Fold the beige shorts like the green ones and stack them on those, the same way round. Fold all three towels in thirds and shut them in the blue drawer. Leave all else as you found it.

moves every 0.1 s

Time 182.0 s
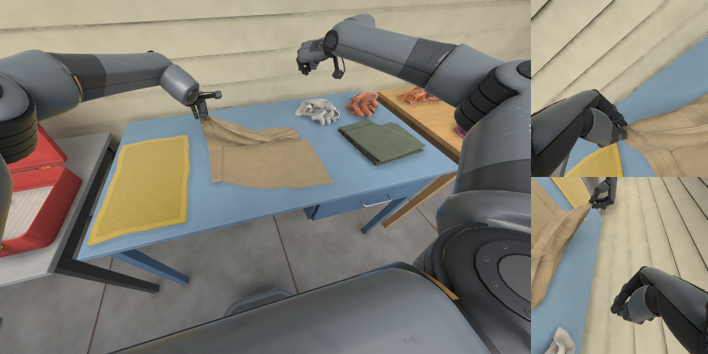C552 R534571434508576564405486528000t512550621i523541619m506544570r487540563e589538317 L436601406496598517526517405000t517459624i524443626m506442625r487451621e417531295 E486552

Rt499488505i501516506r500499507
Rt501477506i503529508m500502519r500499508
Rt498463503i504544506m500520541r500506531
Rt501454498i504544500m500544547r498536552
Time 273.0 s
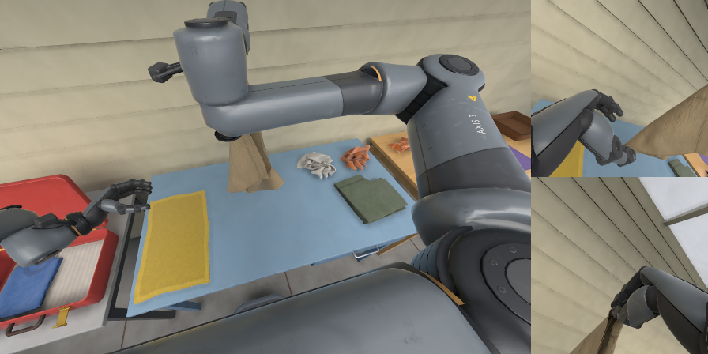C552 R479535364500567574499426567000t516539623i524549624m506552624r487548621e568537327 L407617323588534531534500406061t517492624i527415625m506414624r484415621e372535231 E486552

Re507456486
Re505458484
R500498499500500500500e502459482
Re500460480
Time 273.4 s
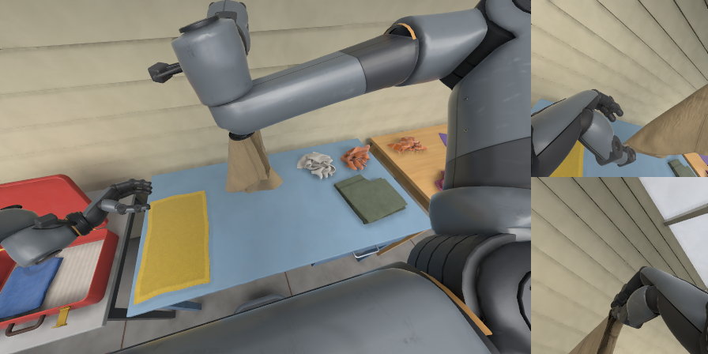C552 R479535364500567574499426567000t516539623i524549624m506552624r487548621e570518320 L407617323588534531533500406061t517492624i527415625m506414624r484415621e372535231 E486552

Re498461478
Re496463477
Re494464475
Re494471478
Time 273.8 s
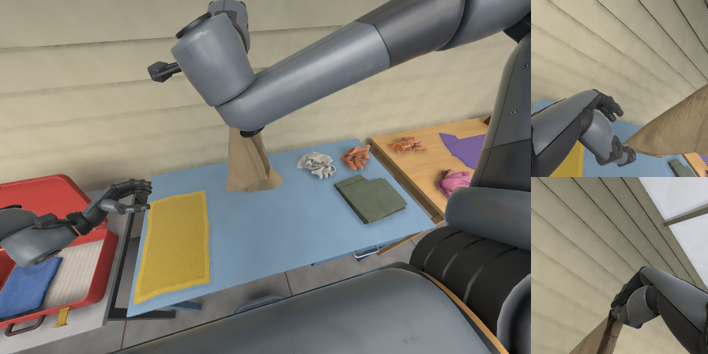C552 R479535364500567574499426567000t516539623i524549624m506552624r487548621e568502310 L407617323589534531534500406061t517492624i527415625m506414624r484415621e372535231 E486552

R501498499
hold
hold
hold
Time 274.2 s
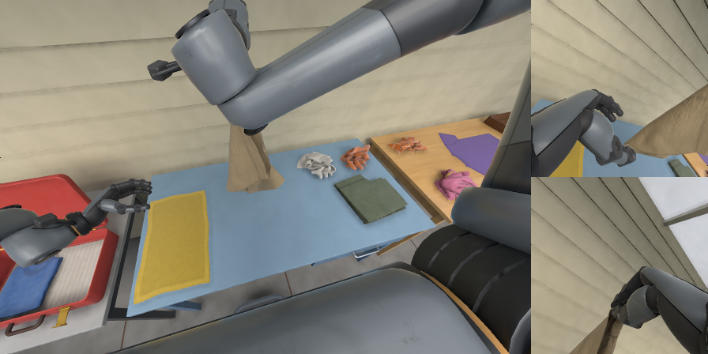C552 R479535364500567574499426567000t516539623i524549624m506552624r487548621e568499307 L407617323588534531534500406061t517492624i527415625m506414624r484415621e372535231 E486552

hold
hold
hold
R500499499
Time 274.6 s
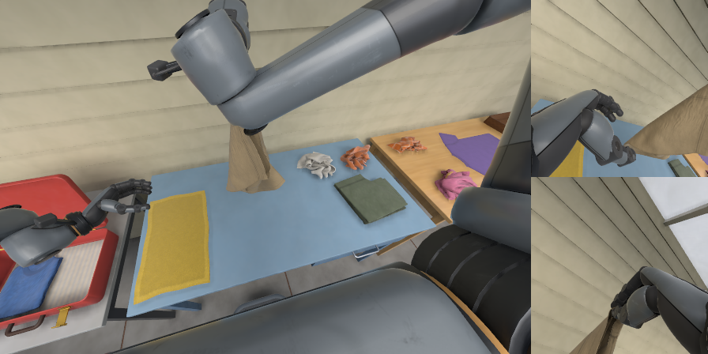C552 R479535364500567574499426567000t516539623i524549624m506552624r487548621e568499307 L407617323588534531534500406061t517492624i527415625m506414624r484415621e372535231 E486552

hold
hold
hold
hold
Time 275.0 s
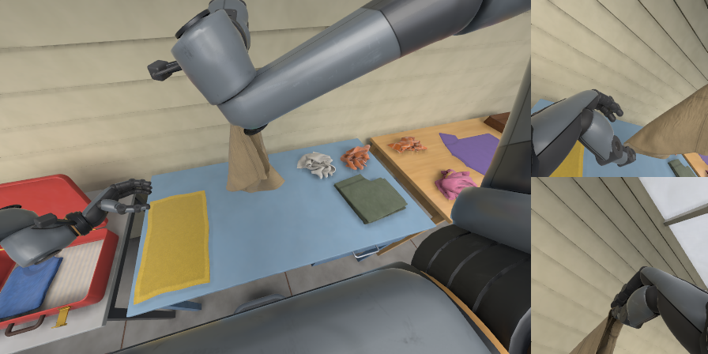C552 R479535364500567574499426567000t516539623i524549624m506552624r487548621e568499307 L407617323588534531534500406061t517492624i527415625m506414624r484415621e372535231 E486552

hold
hold
hold
hold
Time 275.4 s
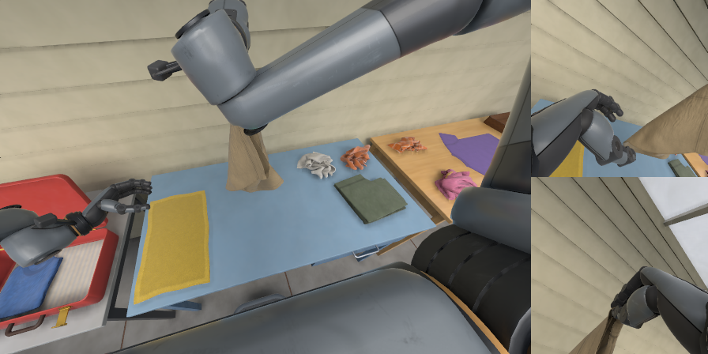C552 R479535364500567574499426567000t516539623i524549624m506552624r487548621e568499307 L407617323588534531534500406061t517492624i527415625m506414624r484415621e372535231 E486552

hold
hold
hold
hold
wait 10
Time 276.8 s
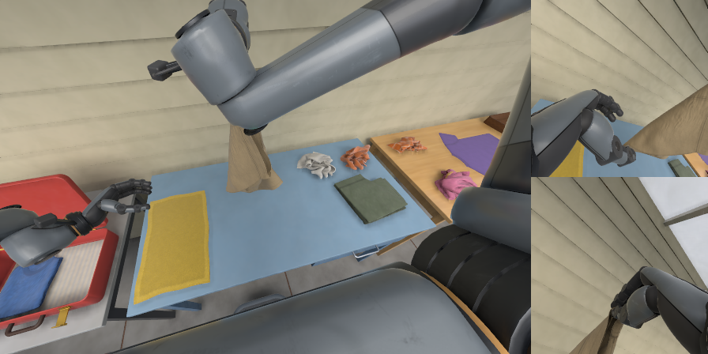C552 R479535364500567574499426567000t516539623i524549624m506552624r487548621e568499307 L407617323588534531534500406061t517492624i527415625m506414624r484415621e372535231 E486552

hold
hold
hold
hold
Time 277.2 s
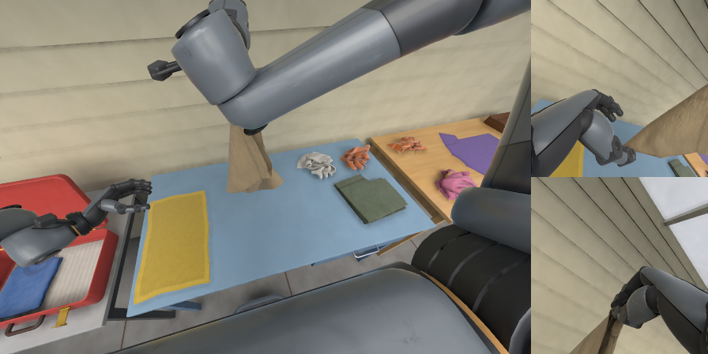C552 R479535364500567574499426567000t516539623i524549624m506552624r487548621e568499307 L407617323588534531534500406061t517492624i527415625m506414624r484415621e372535231 E486552

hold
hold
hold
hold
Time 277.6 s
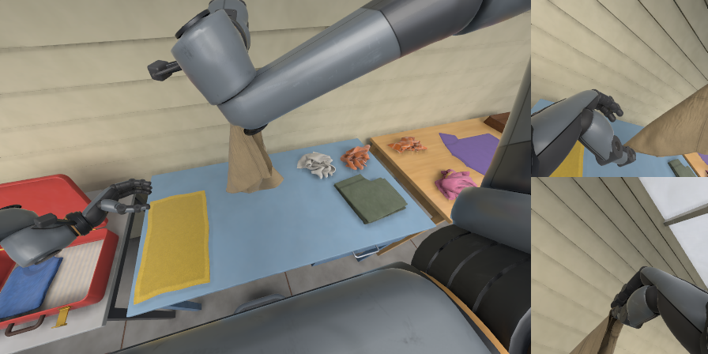C552 R479535364500567574499426567000t516539623i524549624m506552624r487548621e568499307 L407617323588534531534500406061t517492624i527415625m506414624r484415621e372535231 E486552

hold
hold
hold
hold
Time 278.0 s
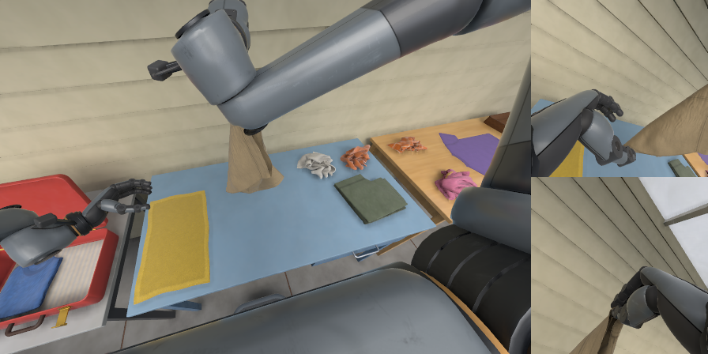C552 R479535364500567574499426567000t516539623i524549624m506552624r487548621e568499307 L407617323588534531534500406061t517492624i527415625m506414624r484415621e372535231 E486552

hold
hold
R500499500500502501500
R500499500499505503500
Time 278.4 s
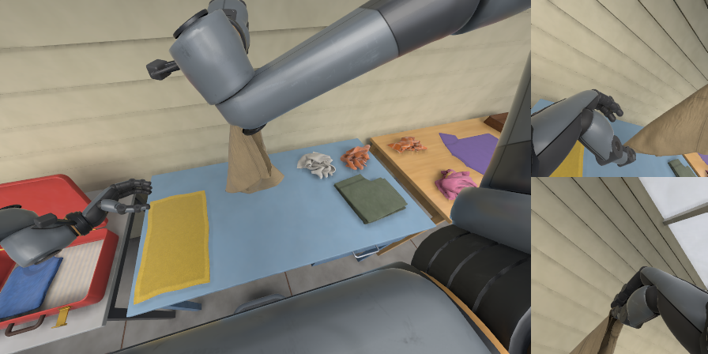C552 R479535364501567574502426567000t516539623i524549624m506552624r487548621e567499307 L407617323588534531534500406061t517492624i527415625m506414624r484415621e372535231 E486552

R500499500497508504500
R500499501497511505500e484495501
R499499501497511505500
R499498501497511505500
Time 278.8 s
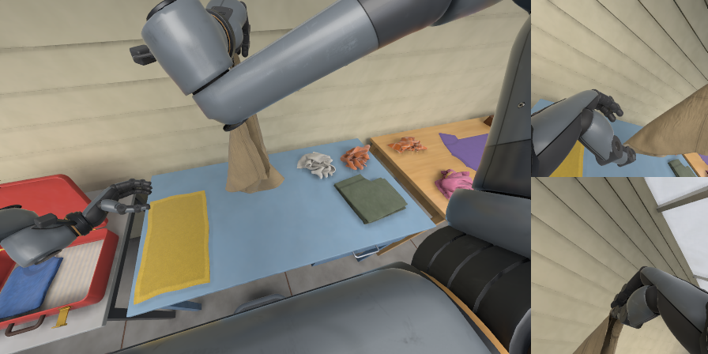C552 R479535365506571570517430570000t516539623i524549624m506552624r487548621e561497308 L407617323588534531534500406061t517492624i527415625m506414624r484415621e373535231 E486552

R500499501496512505500
R501499501496512506500
R501499501497511506500
R500499501497511505500e484494497
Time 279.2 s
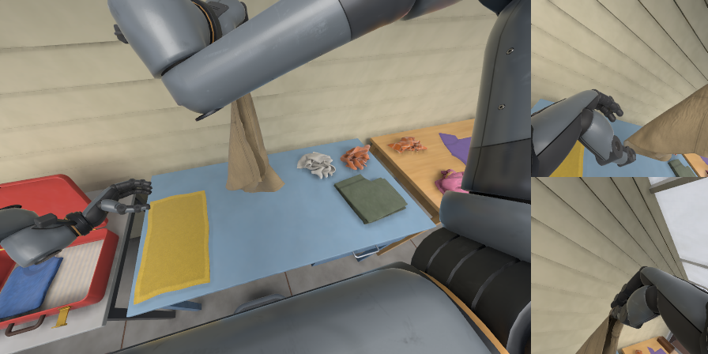C552 R479535365511576564535437569000t516539623i524549624m506552624r487548621e555498310 L407617323588534531534500406061t517492624i527415625m506414624r484415621e372535231 E486552

R500499502497511505500e482489491
R500498501497511505500e483489490
R500498500497511505500e483490490
R500497501497511505500e483490490
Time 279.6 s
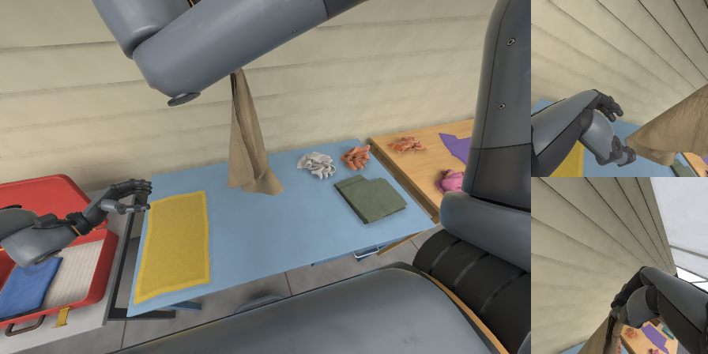C552 R479535366516580558551443564000t516539623i524549624m506552624r487548621e548493306 L407617323588534531534500406061t517492624i527415625m506414624r484415621e373535231 E486552

R500498502496511506500e483491490
R501499502496511506500e484493490
R501498501497511506500e483493489
R501498501497511505500e483494490
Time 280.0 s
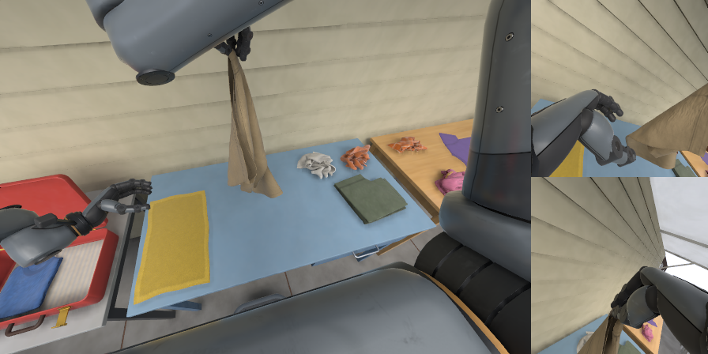C552 R480535367517584551566452557000t516540623i524549624m506552624r487548621e540490301 L407617323588534531534500406061t517492624i527415625m506414624r484415621e372535231 E486552

R500498501497511505500e483495491
R500499501497511505500e483496491
R501499502497511506500e484498492
R501498502496511506500
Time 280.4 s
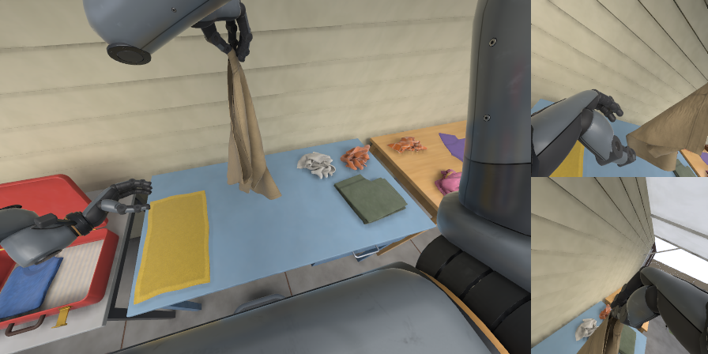C552 R480535368518588544579460547000t516540623i524549624m506552624r487548621e533488298 L407617323588534531534500406061t517492624i527415625m506414624r484415621e373535231 E486552

R501498502496511505500
R501499502497511505500e486502498
R501499502497511505500e485500494
R501498501497511505500
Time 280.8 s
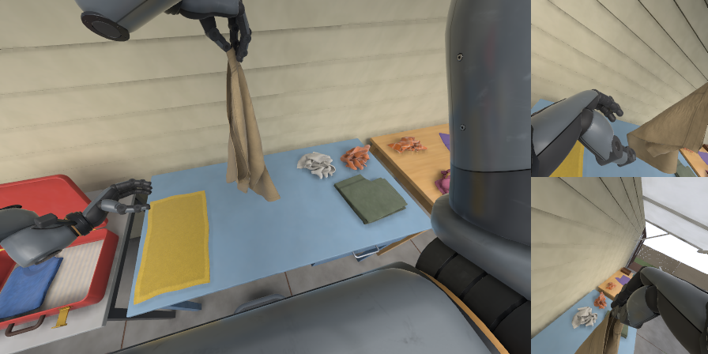C552 R480535368518592536588469535000t516540623i524549624m506552624r487548621e528490297 L407617323588534531534500406061t517492624i527415625m506414624r484415621e372535231 E486552

R501498500497509505500e491504500
R500499500498506504500
hold
Re497499498
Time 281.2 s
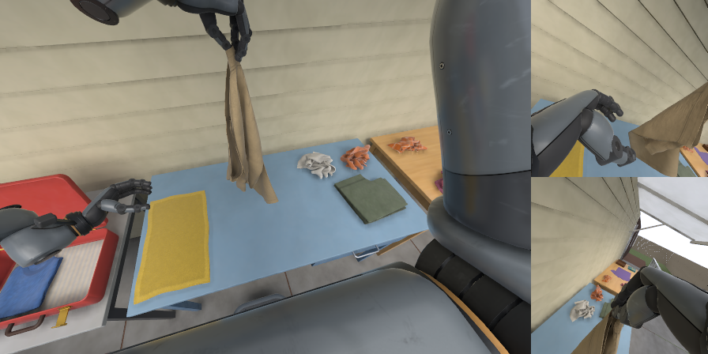C552 R480535369516593532592474529000t516540623i524549624m506552624r487548621e525491297 L407617323588534531534500406061t517492624i527415625m506414624r484415621e373535231 E486552

hold
hold
hold
hold
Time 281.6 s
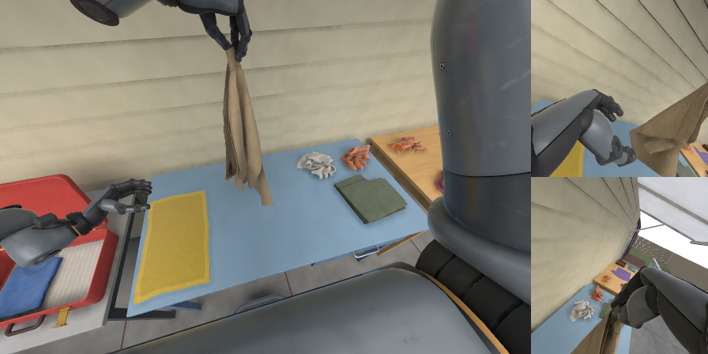C552 R480535369516593532592474529000t516540623i524549624m506552624r487548621e525491297 L407617323588534531534500406061t517492624i527415625m506414624r484415621e373535231 E486552

hold
R501499500
hold
hold
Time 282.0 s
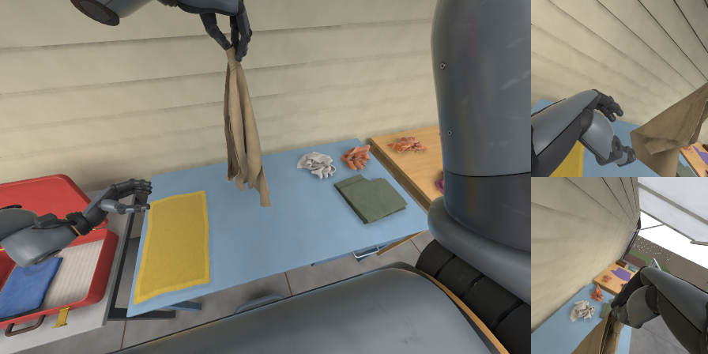C552 R480535369516593532592474529000t516540623i524549624m506552624r487548621e525491296 L407617323588534531534500406061t517492624i527415625m506414624r484415621e372535231 E486552

hold
hold
hold
hold
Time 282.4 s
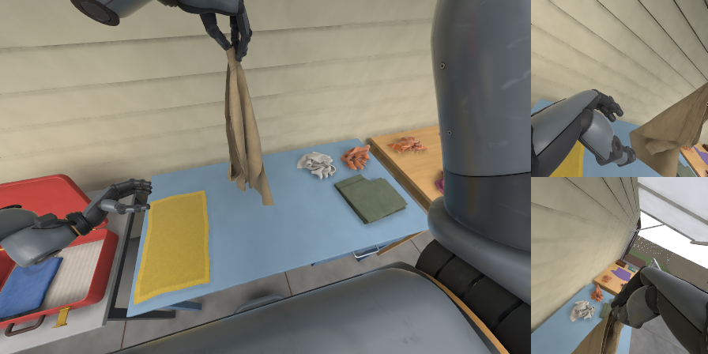C552 R480535369516593532592474529000t516540623i524549624m506552624r487548621e525491297 L407617323588534531534500406061t517492624i527415625m506414624r484415621e373535231 E486552

hold
hold
hold
hold
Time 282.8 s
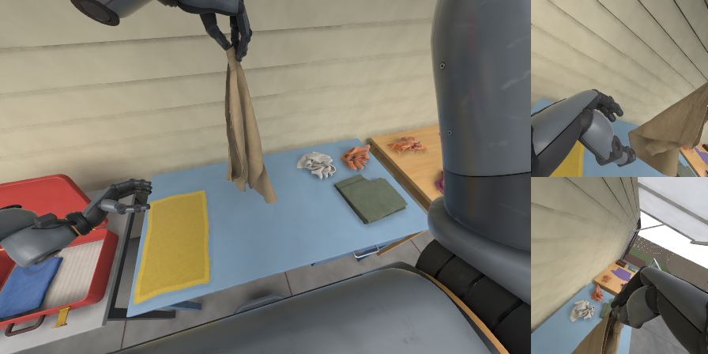C552 R480535369516593532592474529000t516540623i524549624m506552624r487548621e525491297 L407617323588534531534500406061t517492624i527415625m506414624r484415621e372535231 E486552

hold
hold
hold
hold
